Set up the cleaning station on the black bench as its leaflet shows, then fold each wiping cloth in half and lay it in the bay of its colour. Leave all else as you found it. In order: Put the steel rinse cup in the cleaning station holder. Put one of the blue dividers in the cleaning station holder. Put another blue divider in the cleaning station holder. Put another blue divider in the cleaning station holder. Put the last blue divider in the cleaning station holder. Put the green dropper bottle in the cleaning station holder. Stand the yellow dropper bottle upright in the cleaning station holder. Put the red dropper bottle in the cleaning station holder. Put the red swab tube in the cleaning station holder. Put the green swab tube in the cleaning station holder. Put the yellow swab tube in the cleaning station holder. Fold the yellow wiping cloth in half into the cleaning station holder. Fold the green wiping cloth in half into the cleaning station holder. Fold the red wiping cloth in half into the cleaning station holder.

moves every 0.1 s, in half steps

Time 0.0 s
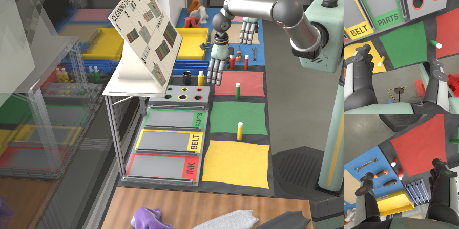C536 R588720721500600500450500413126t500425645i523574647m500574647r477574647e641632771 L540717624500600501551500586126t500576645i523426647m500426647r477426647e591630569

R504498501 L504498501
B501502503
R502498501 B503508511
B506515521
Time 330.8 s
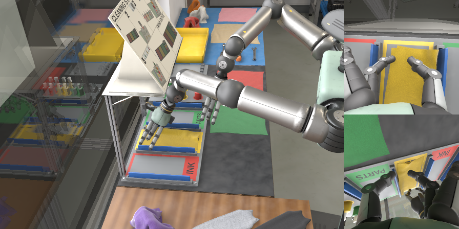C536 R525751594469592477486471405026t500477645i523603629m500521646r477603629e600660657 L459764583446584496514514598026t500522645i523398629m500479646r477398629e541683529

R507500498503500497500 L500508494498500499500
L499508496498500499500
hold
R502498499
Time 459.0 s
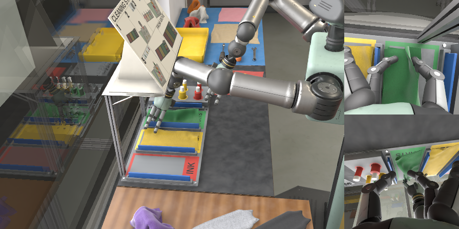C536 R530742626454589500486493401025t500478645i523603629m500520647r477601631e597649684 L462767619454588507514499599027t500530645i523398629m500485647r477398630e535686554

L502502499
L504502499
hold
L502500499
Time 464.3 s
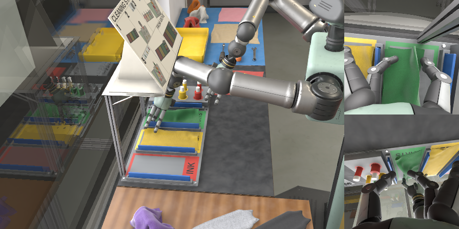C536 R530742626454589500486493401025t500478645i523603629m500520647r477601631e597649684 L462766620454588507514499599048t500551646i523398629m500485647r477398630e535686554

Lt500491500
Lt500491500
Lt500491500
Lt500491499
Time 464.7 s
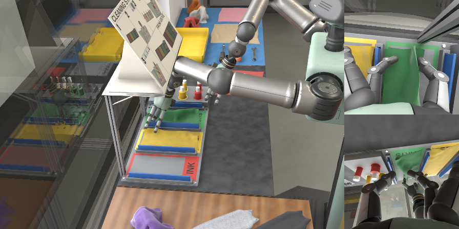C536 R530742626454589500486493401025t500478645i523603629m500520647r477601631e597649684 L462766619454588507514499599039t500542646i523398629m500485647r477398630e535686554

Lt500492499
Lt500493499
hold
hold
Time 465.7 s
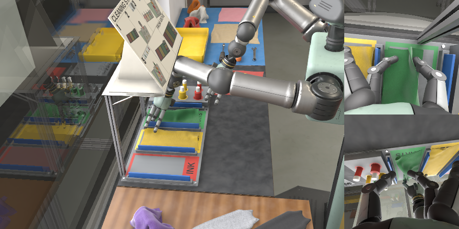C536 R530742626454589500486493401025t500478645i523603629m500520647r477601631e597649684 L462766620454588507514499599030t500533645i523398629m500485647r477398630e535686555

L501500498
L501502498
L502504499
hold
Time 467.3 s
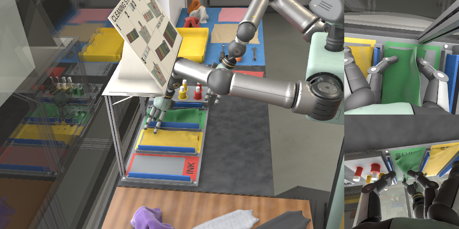C536 R530742626454589500486493401025t500478645i523603629m500520647r477601631e597649684 L462768619454588507514499599037t500540645i523398629m500486646r477398630e535687555

hold
Lt500505500
Lt500504500
hold
Lt500503500
hold
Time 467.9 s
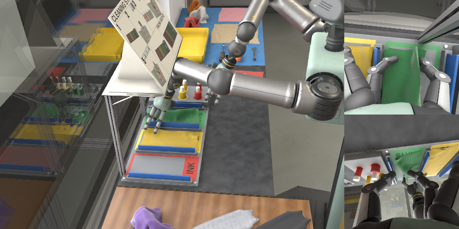C536 R530742626454589500486493401025t500478645i523603629m500520647r477601631e597649684 L462768619454588507514499599044t500548646i523398629m500486646r477398630e535687555

hold
hold
hold
Lt500501501
hold
Lt500502500
Lt500502500
Lt500503500
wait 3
Lt500502500
hold
hold
L502500499502502501500
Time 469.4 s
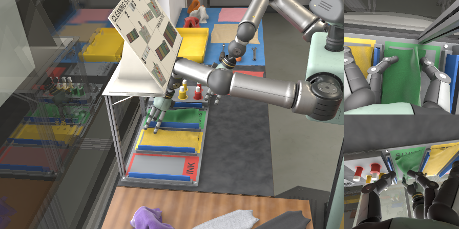C536 R530742626454589500486493401025t500478645i523603629m500520647r477601631e597649684 L462768619454588507514499599049t500553646i523398629m500486646r477398630e535687555

hold
hold
Lt500501500
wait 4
Lt500501500
hold
hold
L502496501501498498500
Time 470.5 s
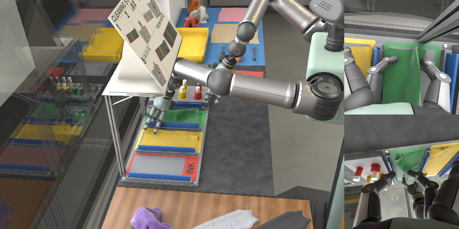C536 R530742626454589500486493401025t500478645i523603629m500520647r477601631e597649684 L462768619453588508514499599050t500554646i523398629m500486646r477398630e535686554

L502492501
L501488498t500501500
L501488498499500502500
L502492499
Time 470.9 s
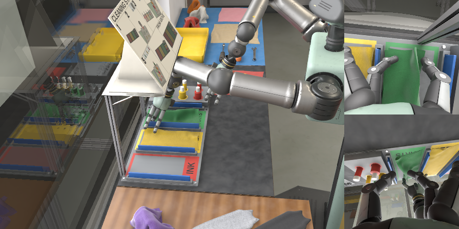C536 R530742626454589500486493401025t500478645i523603629m500520647r477601631e597649684 L461766619454588508514499599051t500554646i523398629m500485647r477398630e535686554

hold
Lt500501500
hold
Lt500497500
Lt500490501
hold
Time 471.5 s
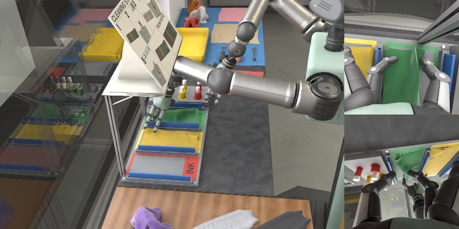C536 R530742626454589500486493401025t500478645i523603629m500520647r477601631e597649684 L461766620454588507514499599047t500550647i523398629m500485647r477398630e535686554

Lt500490500
Lt500490500
Lt500490500
Lt500491499
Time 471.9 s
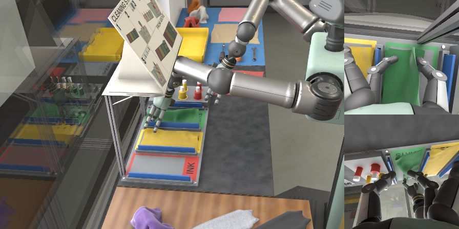C536 R530742626454589500486493401025t500478645i523603629m500520647r477601631e597649684 L461766620454588507514499599036t500539647i523398629m500485647r477398630e535686554

Lt500491499
Lt500491499
Lt500491499
Lt500492499
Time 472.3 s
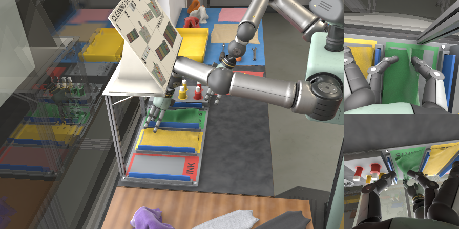C536 R530742626454589500486493401025t500478645i523603629m500520647r477601631e597649684 L461766620454588507514499599026t500529646i523398629m500485647r477398630e535686554

Lt500492499
hold
hold
hold
L502496499
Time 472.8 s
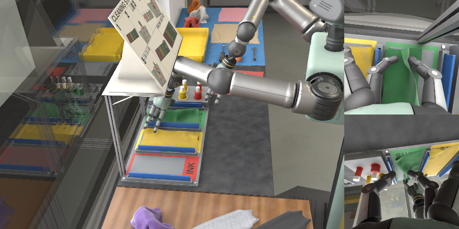C536 R530742626454589500486493401025t500478645i523603629m500520647r477601631e597649684 L461766620454588507514499599020t500523645i523398629m500485647r477398630e535686554

L501496498
hold
L501498498
L501500498
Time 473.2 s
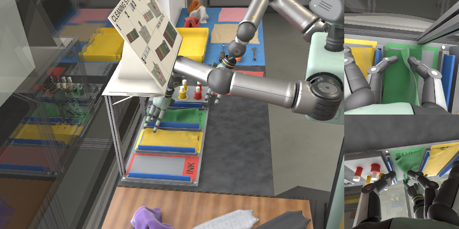C536 R530742626454589500486493401025t500478645i523603629m500520647r477601631e597649684 L461766619454588507514499599020t500523645i523398629m500485647r477398630e535685555

L502502499
L502502499
L502502499
L502502499
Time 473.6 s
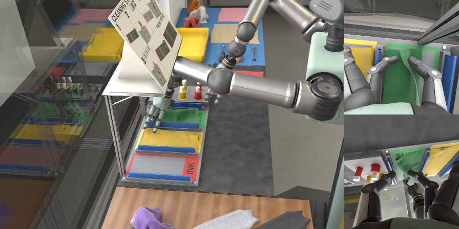C536 R530742626454589500486493401025t500478645i523603629m500520647r477601631e597649684 L461767619454588507514499599020t500523645i523398629m500485647r477398630e535686555

L502504499
hold
L502502499
hold
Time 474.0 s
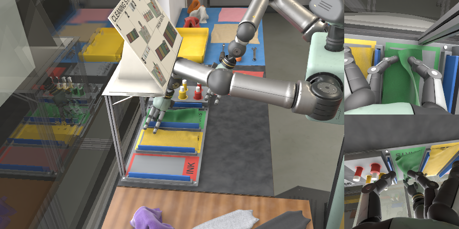C536 R530742626454589500486493401025t500478645i523603629m500520647r477601631e597649684 L461767619454588507514499599020t500523645i523398629m500485647r477398630e535686555

L502502499
hold
hold
L502500499498502499500
Lt500505500
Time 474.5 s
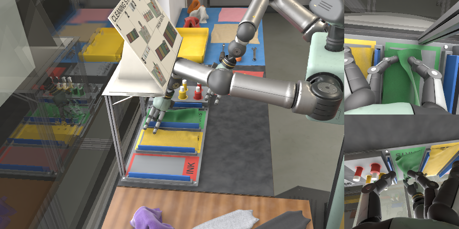C536 R530742626454589500486493401025t500478645i523603629m500520647r477601631e597649684 L461768619454588507514500599020t500523645i523398629m500486646r477398630e535687555

L502500499500500500500t500508501
hold
Lt500508501
Lt500508501
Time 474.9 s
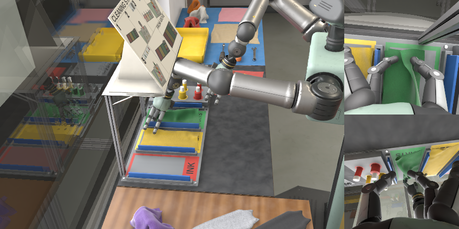C536 R530742626454589500486493401025t500478645i523603629m500520647r477601631e597649684 L461768619454588507514499599026t500530646i523398629m500486646r477398630e535687555

Lt500508501
Lt500508500
Lt500508500
Lt500508500
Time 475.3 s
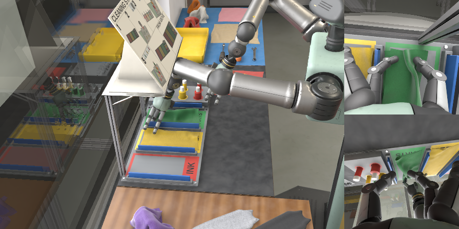C536 R530742626454589500486493401025t500478645i523603629m500520647r477601631e597649684 L461768619454588507514499599033t500537646i523398629m500486646r477398630e535687555

Lt500508500
Lt500507500
hold
Lt500504500
hold
Lt500503500
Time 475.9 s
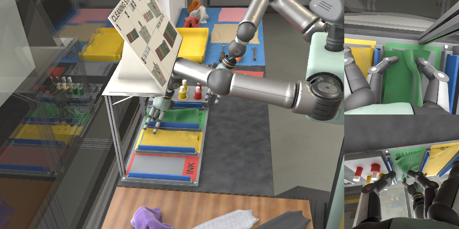C536 R530742626454589500486493401025t500478645i523603629m500520647r477601631e597649684 L461768619454588507514499599039t500543646i523398629m500486646r477398630e535687555

hold
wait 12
L502500499502500501500
hold
hold
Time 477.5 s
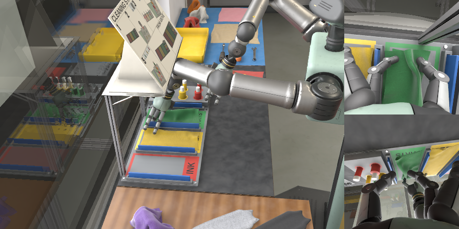C536 R530742626454589500486493401025t500478645i523603629m500520647r477601631e597649684 L461768619454588508514498599039t500544646i523398629m500487646r477398630e535687554

Lt500502501
hold
Lt500502501
L502502499t500503500
L502502499502500501500t500504500
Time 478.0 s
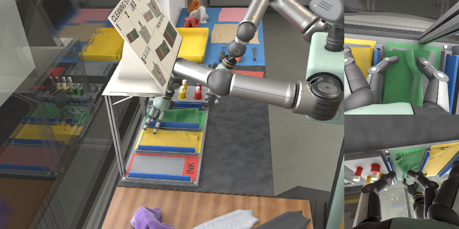C536 R530742626454589500486493401025t500478645i523603629m500520647r477601631e597649684 L461768619453588508514498599039t500544647i523398629m500487646r477398630e535687554

hold
hold
hold
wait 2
L502502499499500498500t500502501
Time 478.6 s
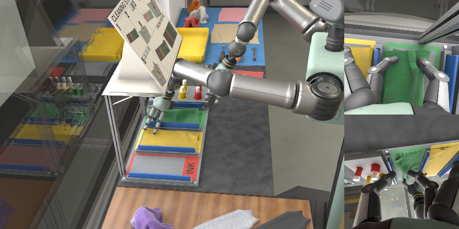C536 R530742626454589500486493401025t500478645i523603629m500520647r477601631e597649684 L461768619453588509514497599041t500546647i523398629m500487646r477398630e535687553

L502502499499500496500
L501502498501500496500t500503501
Lt500504500
L502502499501500498500t500504500
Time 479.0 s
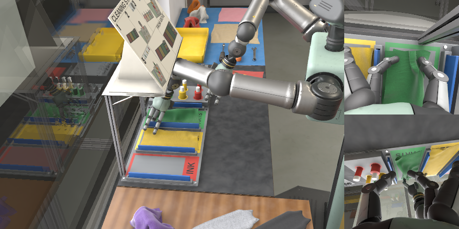C536 R530742626454589500486493401025t500478645i523603629m500520647r477601631e597649684 L461768619455589509514497599043t500548647i523398629m500487646r477398630e535687554

L502502499499500496500t500504500
hold
L502502499501500498500t500503500
L502502499501500498500t500503500
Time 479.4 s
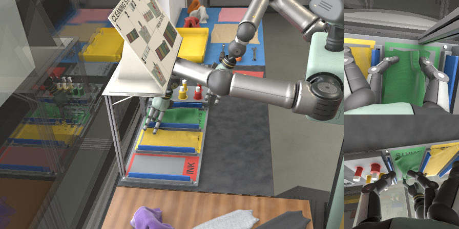C536 R530742626454589500486493401025t500478645i523603629m500520647r477601631e597649684 L461768619457590510514496599045t500551648i523398629m500487646r477398630e535687554

L502502499499500496500t500503500
Lt500503500
L502502499501500498500t500503500
Lt500503500
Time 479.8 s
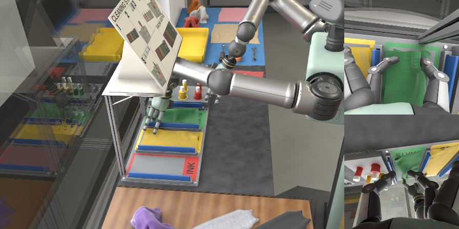C536 R530742626454589500486493401025t500478645i523603629m500520647r477601631e597649684 L461768619459591510514496599047t500553648i523398629m500487646r477398630e535687555

L502502499t500503500
Lt500503500
hold
Lt500503500
hold
Lt500503500
L502502499501502498500t500503500
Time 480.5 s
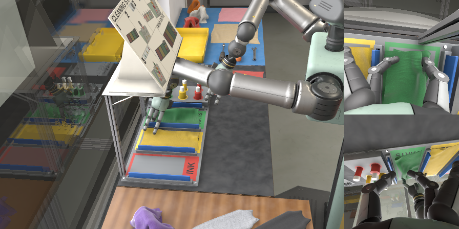C536 R530742626454589500486493401025t500478645i523603629m500520647r477601631e597649684 L461768619459591510514496599051t500557648i523398629m500487646r477398630e535687555

hold
L502502499501500498500t500503500
Lt500503500
L502502499501500498500t500503500
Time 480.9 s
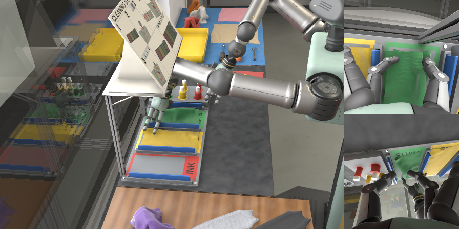C536 R530742626454589500486493401025t500478645i523603629m500520647r477601631e597649684 L461768619460591510514495599055t500560648i523398629m500487646r477398630e535687555

Lt500503500
L502502499501500498500t500503500
Lt500503500
L502502499501500498500t500504499
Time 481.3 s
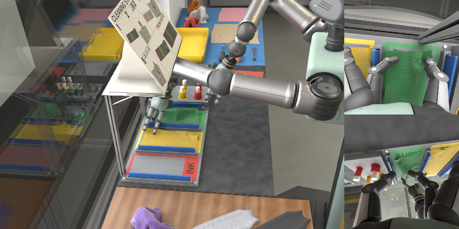C536 R530742626454589500486493401025t500478645i523603629m500520647r477601631e597649684 L461768619461591511514495599058t500563648i523398629m500487646r477398630e535687556

Lt500504499
Lt500504499
L502502499501500498500
hold
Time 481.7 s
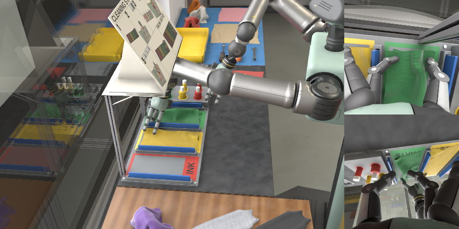C536 R530742626454589500486493401025t500478645i523603629m500520647r477601631e597649684 L461768619462592511514494599062t500567647i523398629m500487646r477398630e536687556

Lt500502500
Lt500502500
Lt500503500
Lt500503499
Lt500504499
Lt500505498
L502498499499500502500
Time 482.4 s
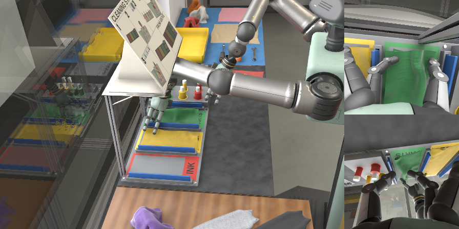C536 R530742626454589500486493401025t500478645i523603629m500520647r477601631e597649684 L461768619462592511514494599068t500573646i523398629m500487646r477398630e536687556

L504494499497500503500t500504499
L505490497496500505500t500503499
L504488499496500505500t500503499
L502490499t500502499
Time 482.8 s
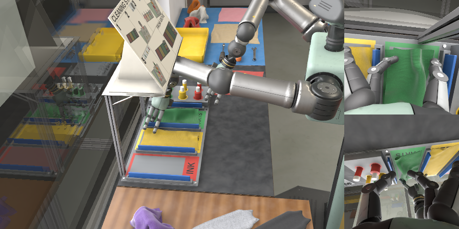C536 R530742626454589500486493401025t500478645i523603629m500520647r477601631e597649684 L461766619459591509515497599074t500577645i523398629m500486647r477398630e536686556

Lt500502499
hold
hold
hold
L507490498498500506500t500488503m500472501r500499499
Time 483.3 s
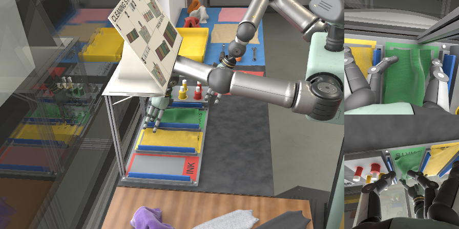C536 R530742626454589500486493401025t500478645i523603629m500520647r477601631e597649684 L461766619459591508514498599075t500579644i523398629m500486647r477398630e536686556

L511480497495500511500t500474501m500464500
L519468493493500515500t500481501m500467499
L528462492495500517500t500491498m500478498
L536456486496500513500t500500498m500482498
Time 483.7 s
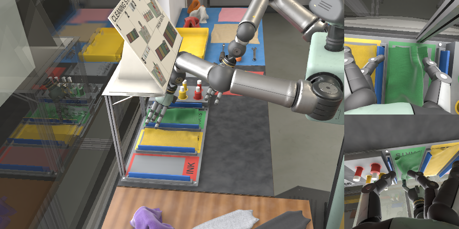C536 R530742626454589500486493401025t500478645i523603629m500520647r477601631e597649684 L465760619449586505515503599090t500558646i523398629m500451647r477398630e535681552

L543454482498500508500
L550452482501500504500t500501500m500496500
L550454482m500501500
L540462485502500501500
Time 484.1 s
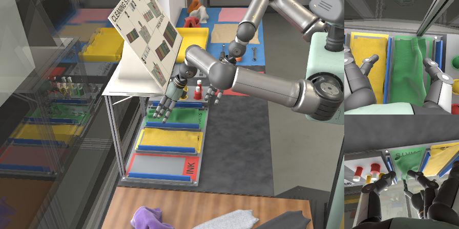C536 R530742626454589500486493401025t500478645i523603629m500520647r477601631e597649684 L474750614446584505514504599101t500559645i523398629m500440646r477398630e535673543

L528474490e505476489
L516486496
hold
hold
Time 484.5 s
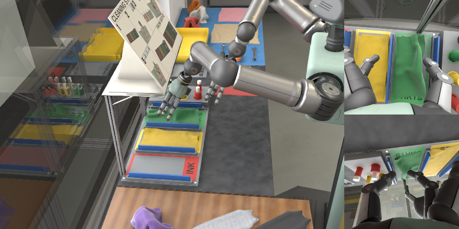C536 R530742626454589500486493401025t500478645i523603629m500520647r477601631e597649684 L478747613446584505514503599100t500560645i523398629m500441646r477398630e536670541

hold
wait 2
L502498499
hold
R503498497t500498500m500502500 L503496497t500499500m500503501r500499499
